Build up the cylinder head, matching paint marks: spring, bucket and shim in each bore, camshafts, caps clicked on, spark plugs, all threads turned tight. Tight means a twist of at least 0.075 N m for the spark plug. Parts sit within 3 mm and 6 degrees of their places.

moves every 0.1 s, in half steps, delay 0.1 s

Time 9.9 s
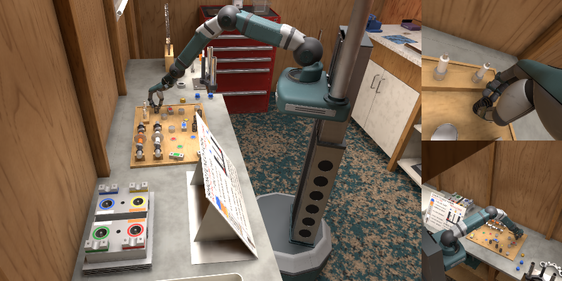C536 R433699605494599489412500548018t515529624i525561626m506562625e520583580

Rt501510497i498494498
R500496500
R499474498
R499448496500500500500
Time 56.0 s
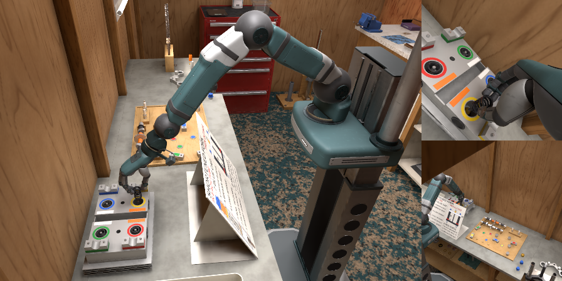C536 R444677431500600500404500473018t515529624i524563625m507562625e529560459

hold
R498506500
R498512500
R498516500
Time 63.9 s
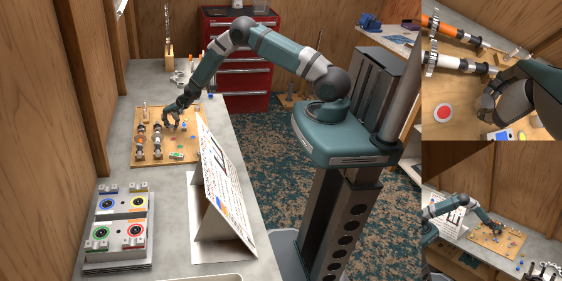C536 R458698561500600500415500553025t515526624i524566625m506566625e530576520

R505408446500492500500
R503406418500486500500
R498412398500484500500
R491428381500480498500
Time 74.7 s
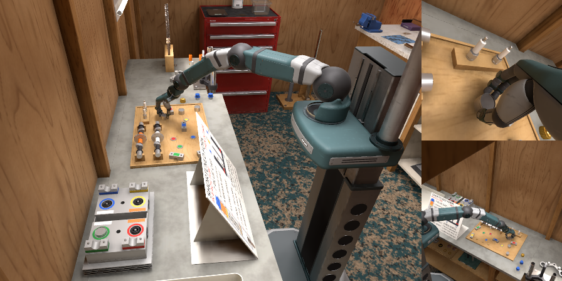C536 R445703590500600500420500561026t515526624i524567625m506567625e530604530

Ri499493498
Rt501511497
Rt501512497
hold
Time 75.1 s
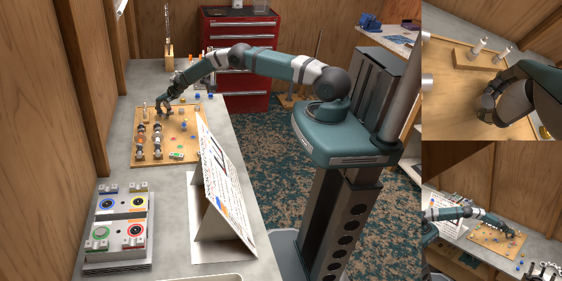C536 R445703590500600500420500561025t515526624i524566625m506566625e530604530

R500496500t501513497m500494498
R500476498
R498452494
R496430470500496500500
R496420442500492500500
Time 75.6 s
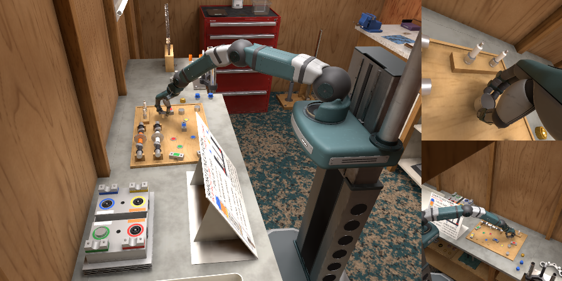C536 R445697589500600500420500560025t515526624i524566625m506566625e530595529

R491422411500488500500
R489434389500484500500
R488446375500482498500
R488452371498482498500
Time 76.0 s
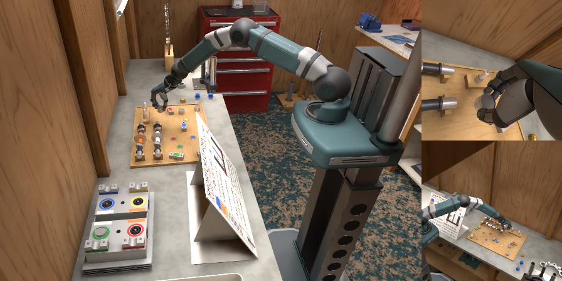C536 R443681569499600501415499552025t515526624i524566625m506566625e530574519

R488460369498480498500
R486466365500480500500
R484470363500478500500
R484474363498478498500
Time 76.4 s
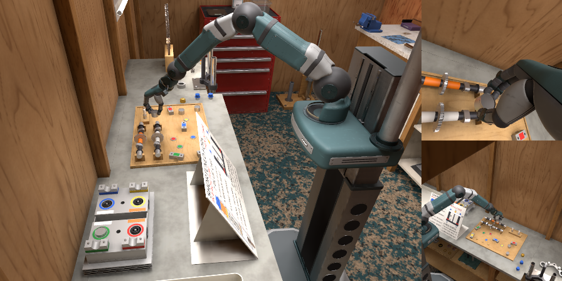C536 R441673542499600501408499539025t515526624i524566625m506566625e531562506

R484478363498478498500t502513497
R484482363498478500500
R483484361500476500500
R481486361500476500500
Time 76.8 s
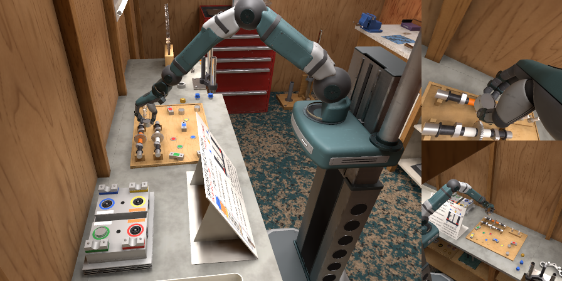C536 R438669514500600500403500523025t515526624i524566625m506566625e531557493

R481492361498476500500
R480496363498478500500
R480498363500476500500
R479502360500476500500
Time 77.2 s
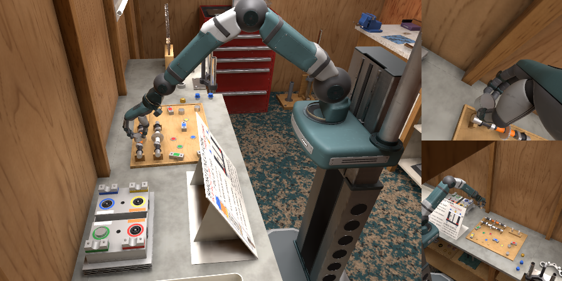C536 R434667485500600500400500506025t516526624i524566625m506566625e529557481

R476508362498478500500
R474512364498478500500
R472520366500478500500
R470526370500480500500
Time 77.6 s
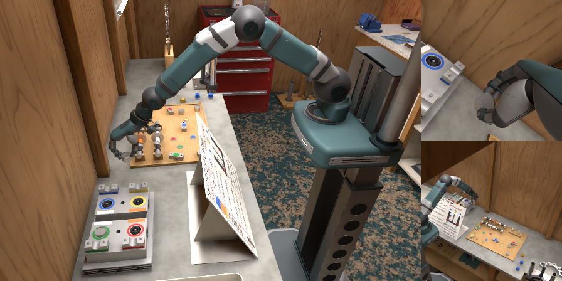C536 R428669456500600500401500489025t516526624i524566625m506566625e525563469

R467536382498484500500
R466542398498486502500
R473538422500490502500
R479528449500494502500
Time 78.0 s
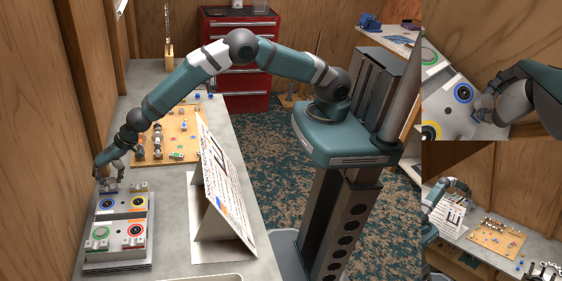C536 R421677433500600500403501477025t516526624i524566625m506566625e520577459

R489514475
R496504492
R500500498500500500500
R500500500
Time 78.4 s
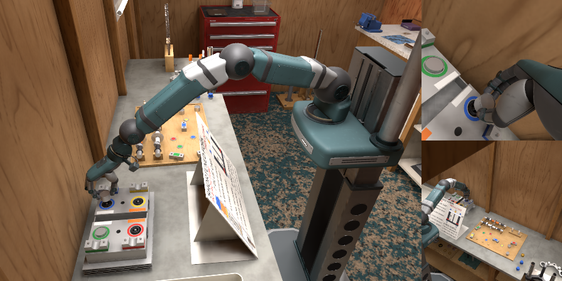C536 R419680428500600500403500475025t516526624i524566625m506566625e519581458

hold
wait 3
R500498502
hold
hold
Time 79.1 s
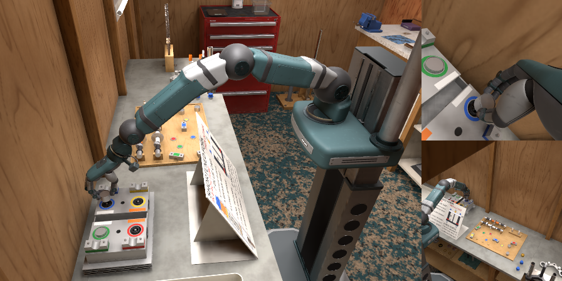C536 R419679428500600500403500475025t516526624i524566625m506566625e519581458

R500500500
hold
R500502500
R500508500
R500514500
R498516500
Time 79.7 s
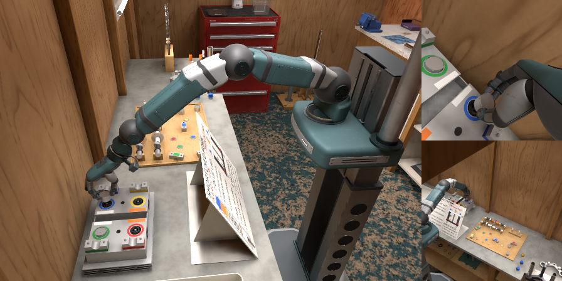C536 R419681428500600500403500475025t516526624i524566625m506566625e519582458

R498518500
R500522500
R502524500
R500524500
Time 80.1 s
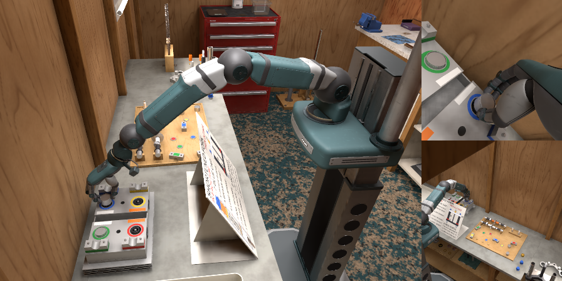C536 R419685428500600500403500475025t516526624i524566625m506566625e518586458

R500518500t501506499i499496499m500497499
R500508500t500499500i500499500m500499500
Rt500498500i500502500m500502500
R502500500t500496500i500504500m500505500
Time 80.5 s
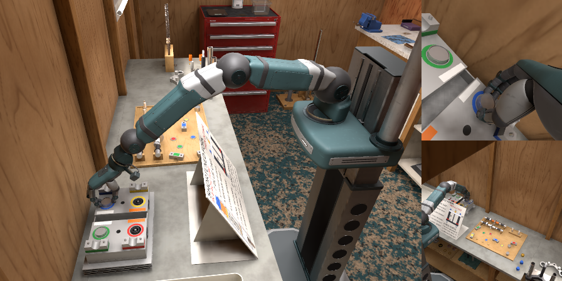C536 R419688428500600500403500475027t516524624i524567625m506567625e518587458

Rt500494500i500508500m500508500
hold
Rt500498500
hold
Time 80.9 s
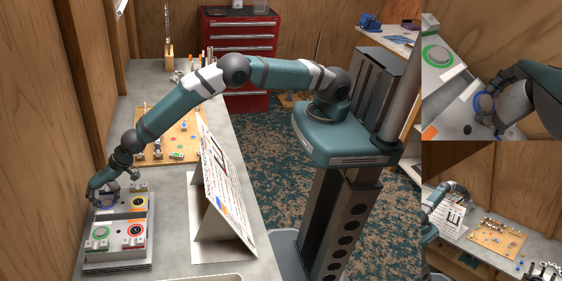C536 R419688428500600500403500475040t515519624i524574625m506574625e518587458

hold
hold
R500476502
R502452506t500497500i500502500m500502500
R510438531500504500500
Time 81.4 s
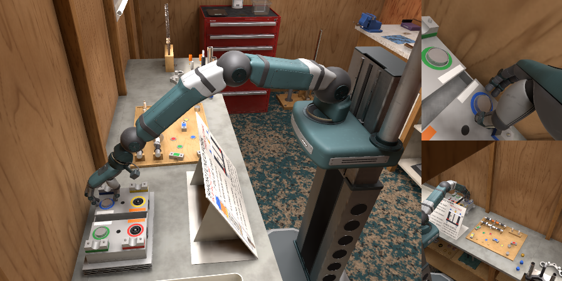C536 R419683428500600500403500475041t515519624i524576625m507575625e519583458

R520438559500508500500m500502500
R532450592500514500500
R539466617500518500500
R542480627500520500500
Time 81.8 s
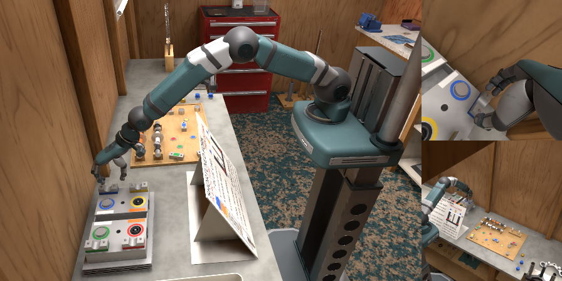C536 R426673446499600500401499484045t515516624i524577625m507577625e523567466

R540488631500520498500
R538496633500520498500
R538500635500522498500
R538504637500522498500
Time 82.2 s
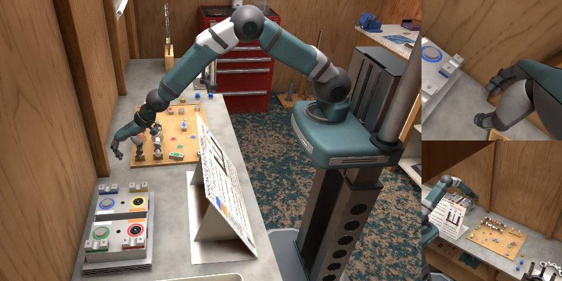C536 R434671474500600500400500500045t515516624i524577625m507577625e528559478

R536508636500522500500
R534512636500524500500
R534516634500524500500
R534518634500524500500
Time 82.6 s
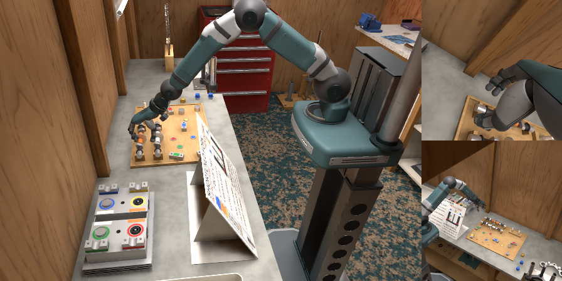C536 R442674505500600500402500520045t515516624i524577625m507577625e530557490

R534522636500524498500
R534522636500524498500
R534522636502524500500
R534524634502524500500
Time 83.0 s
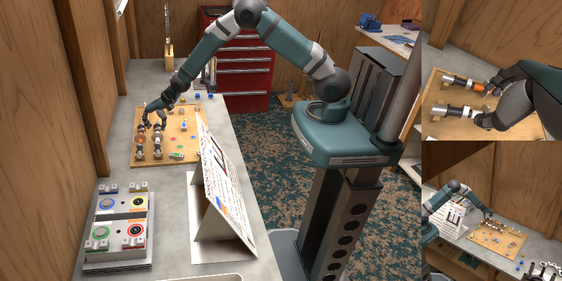C536 R448678530500600500406500535045t515516624i524577625m507577625e531560503

R534526634502524500500
R536526632502522500500
R536524632502522500500
R536524632500522500500
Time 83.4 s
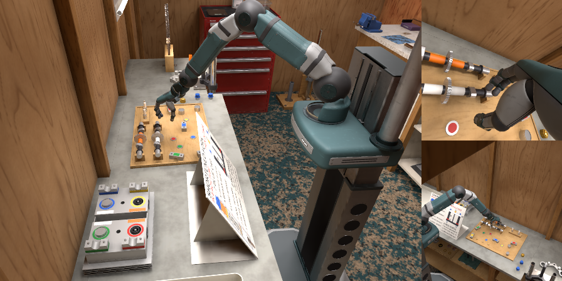C536 R455684557500600500414500550045t515516624i524577625m507577625e533566516

R536524632500522500500
R536522632500522500500
R536522632502520502500
R536520624502518502500
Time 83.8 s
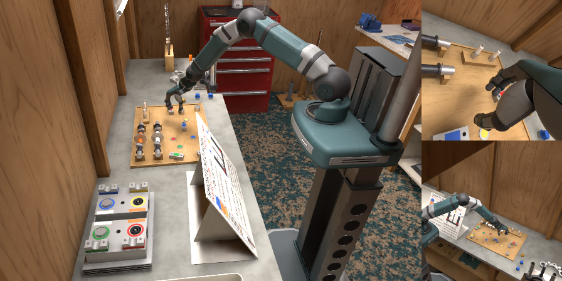C536 R462689585500600500423500564045t515516624i524577625m507577625e537576529

R535516612502516500500
R527512588500512500500
R518508561500510500500
R510504533
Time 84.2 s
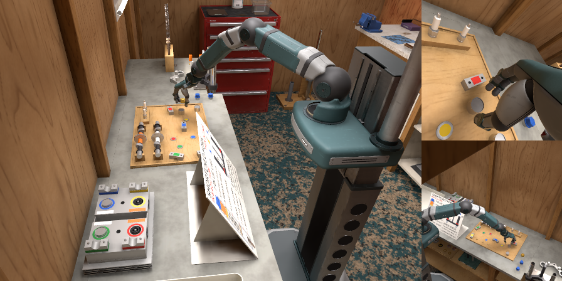C536 R468692604500600499430501571045t515516624i524577625m507577625e540585537

hold
hold
hold
R494516496502498500500
R489532489
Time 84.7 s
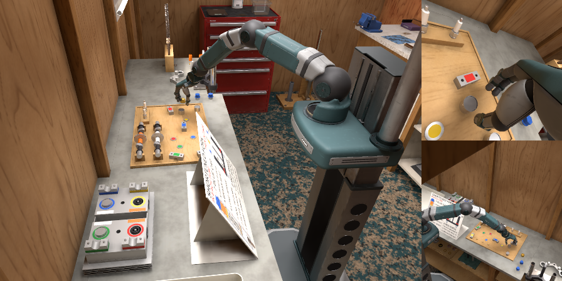C536 R468692606500600500430500571045t515516624i524577625m507577625e540587538

R487540489500498500500
R491538491500498500500
R496534496
R500528498
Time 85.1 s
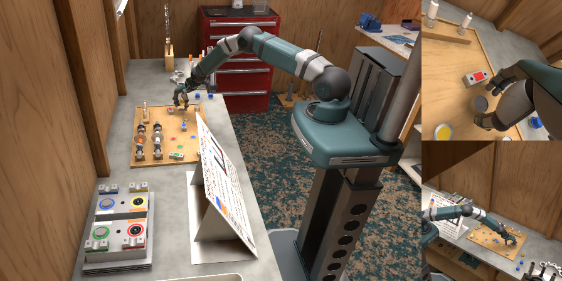C536 R466700604500600500429500570045t515516624i524577625m507577625e538593538

R500516500
hold
hold
Rt500505500i500495500m500495500
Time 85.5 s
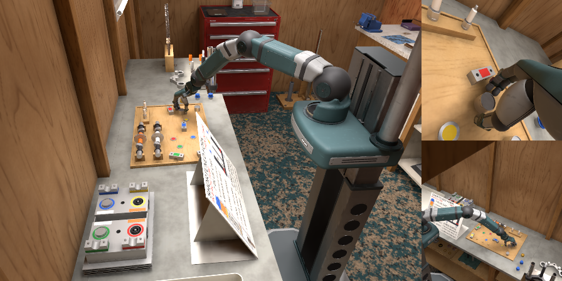C536 R466703604500600500429500570045t515516624i524577625m507577625e538595538

hold
Rt500505500i500495500m500495500
Rt500504500i500495500m500495500
Rt500503500i500495500m500495500
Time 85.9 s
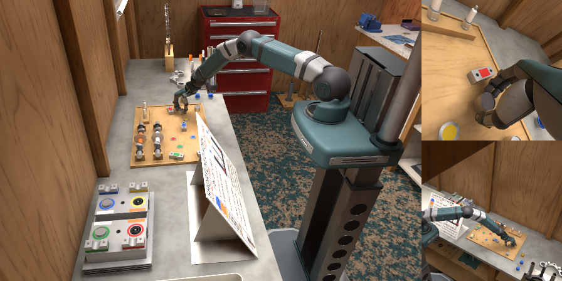C536 R466703604500600500429500570034t516522624i524571625m507571625e538595538

Rt500503500i500495500m500495500
Rt500504500i500495500m500495500
Rt500501500i500495500m500495500
Rt500502499i500499499m500499499
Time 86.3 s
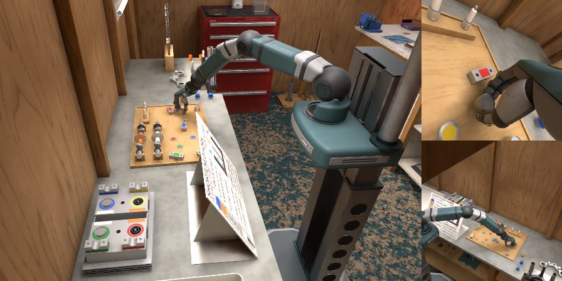C536 R466703604500600500429500570028t516523625i524566626m507566626e538595538

Rt500508499i499498499m500498499
Rt501514497i499496499m500496498
Ri499495499m500495498
Rt501513497i499492498m499493497
hold
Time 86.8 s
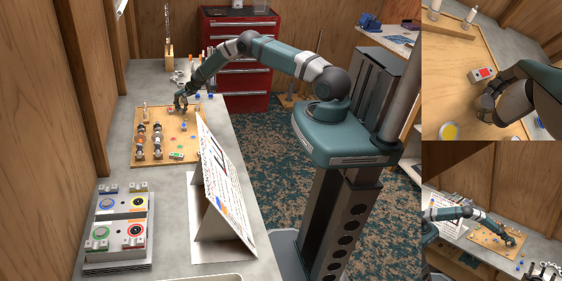C536 R466703603500600500429500570026t516525624i524566625m507567625e538595538

Rm500493498
hold
hold
R500474498
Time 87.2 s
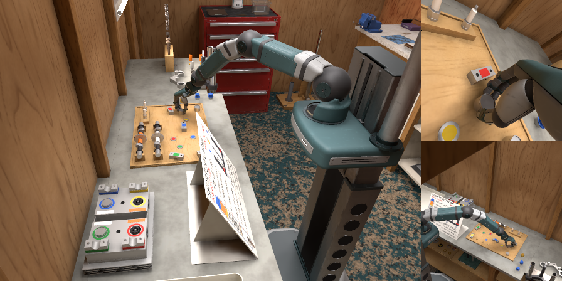C536 R466703604500600500429500570025t516525624i524565625m506566625e538595538

R498450492
R490436459500494500500
R483436423500488500500
R474438394500484500500
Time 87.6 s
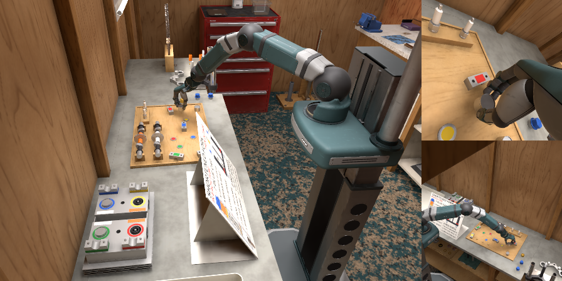C536 R465693598500600500427500568025t516525624i524565625m507566625e538581533

R473446378500482500500
R476452370498480498500
R478454366498480498500
R480456365498480500500
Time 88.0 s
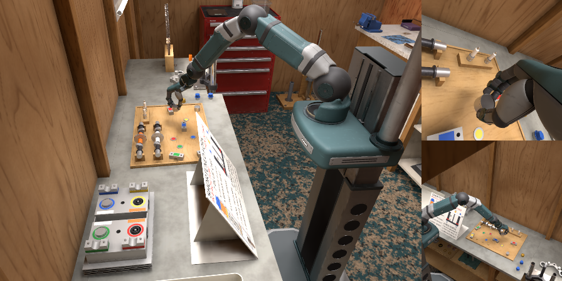C536 R460682573500600501418500558025t516525624i524565625m507566625e537565521

R483458361498478500500
R485462361498478500500
R485464361498476500500
R487466359500476498500
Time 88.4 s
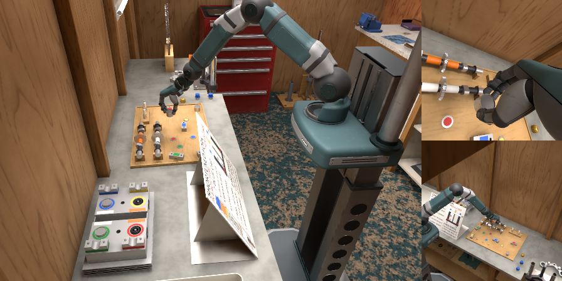C536 R457673544499600500410499544025t516525624i524565625m507566625e538554507

R489470357498474498500
R489474357498474500500
R489478357498474500500
R491480355498474500500
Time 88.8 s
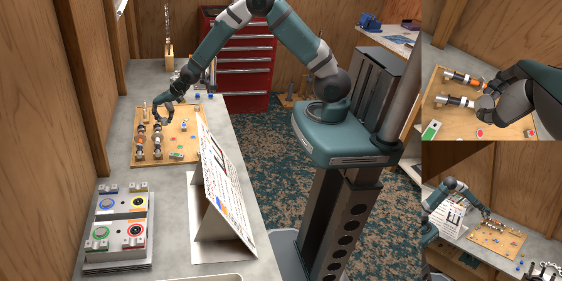C536 R455667515500600501404500527025t516525624i524565625m507566625e539547494

R491482353498472500500
R491486353500472500500
R493490353500472500500
R493496353498472500500
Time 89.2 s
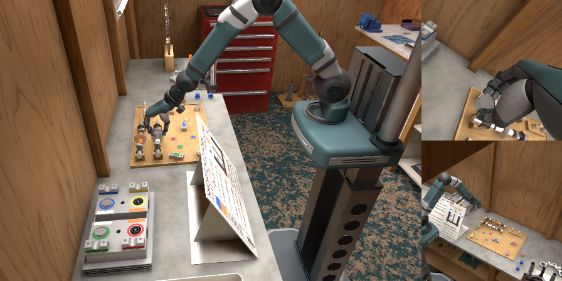C536 R453663485500600501400500506025t516525624i524565625m507566625e540544481

R493500353498474500500
R493506353498474500500
R493512353500472500500
R493516355500474500500
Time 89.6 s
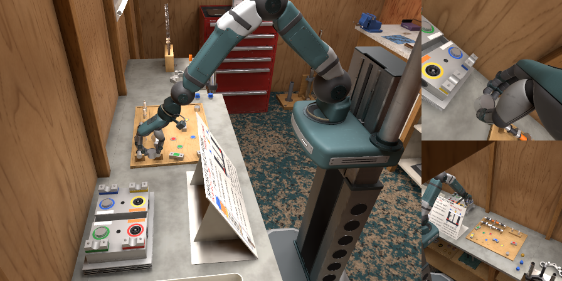C536 R452664456500600500401500487025t516525624i524565625m507566625e538546469

R493522355498476500500
R491530357498476500500
R490538361500476500500
R488546371500480500500
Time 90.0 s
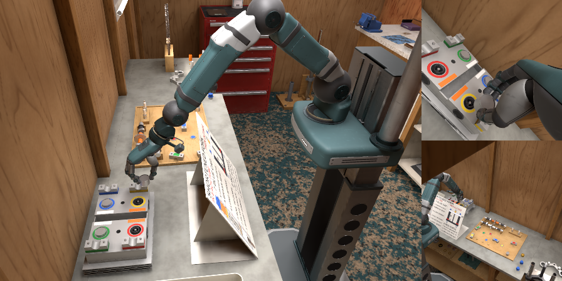C536 R450669426500600500405500468025t516525624i524565625m507566625e534555456

R489548387498484502500
R491542411498488502500
R494530439500492502500
R496516468500496500500
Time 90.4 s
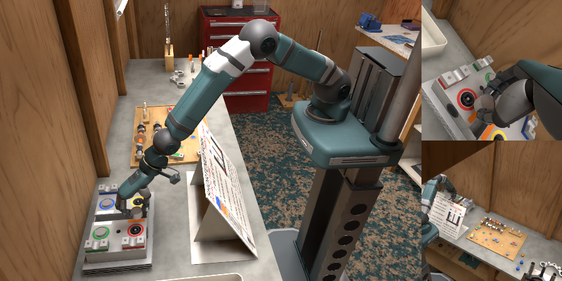C536 R448678405500600500409500458025t516525624i524565625m507566625e530566447

hold
hold
hold
R500504500
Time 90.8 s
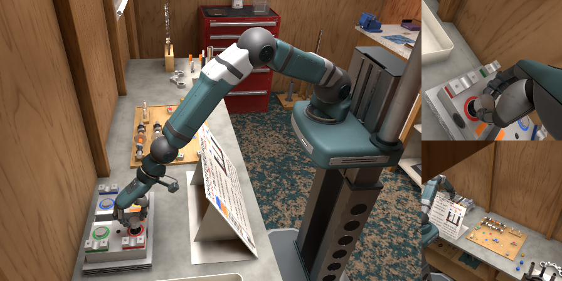C536 R448680402500600500410500457025t516525624i524565625m507566625e530567446

R498510500
R498516500
R500520500
R500522500
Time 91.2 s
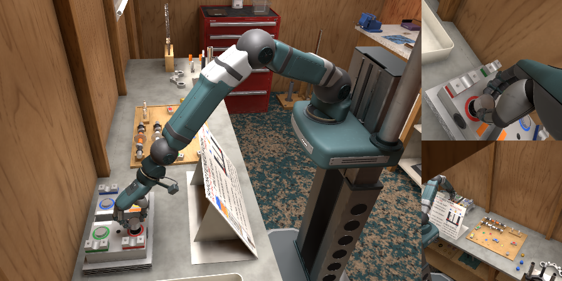C536 R447683402500600500410500457025t516525624i524565625m507566625e529569445

R500522500
R500522502
R500520502t501510498i499495499m500495498
R500514500t500503500i500498500m500498500
